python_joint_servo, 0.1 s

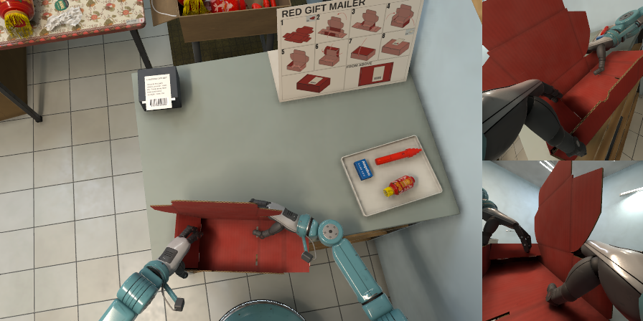R joints 15 14 -21 80 96 -43 -45, 466 -25 822, -1 81 -59, 81 36 47, 49, tips 20 19 120, 21 83 126, 4 83 125. L joints 19 48 -37 121 43 -52 24, 409 152 854, -4 -25 -97, -88 47 -9, 96, tips 16 9 123, 21 -106 124, 4 -107 125. Torso joints 324. Base. Camera 302 35 1952, 30 -6 -95, -18 -98 0
right.servo_j([0.262, 0.241, -0.369, 1.402, 1.684, -0.746, -0.791])
right.gripper.move(0.049)
right.move_thumb(0.020, 0.019, 0.120)
right.move_index(0.021, 0.083, 0.126)
right.move_middle(0.004, 0.083, 0.125)
left.servo_j([0.329, 0.839, -0.649, 2.113, 0.743, -0.916, 0.425])
left.gripper.move(0.096)
left.move_thumb(0.016, 0.009, 0.123)
left.move_index(0.021, -0.106, 0.124)
left.move_middle(0.004, -0.107, 0.125)
torso.move(0.324)
base.move(0.000, 0.000, 0.000)

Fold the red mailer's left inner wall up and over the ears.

right.servo_j([0.258, 0.213, -0.355, 1.336, 1.713, -0.764, -0.905])
right.gripper.move(0.061)
right.move_thumb(-0.009, 0.005, 0.116)
right.move_index(0.021, 0.079, 0.125)
left.servo_j([0.337, 0.837, -0.652, 2.101, 0.755, -0.921, 0.419])
left.move_thumb(0.016, 0.008, 0.123)
left.move_index(0.022, -0.107, 0.124)
left.move_middle(0.003, -0.103, 0.126)
torso.move(0.323)
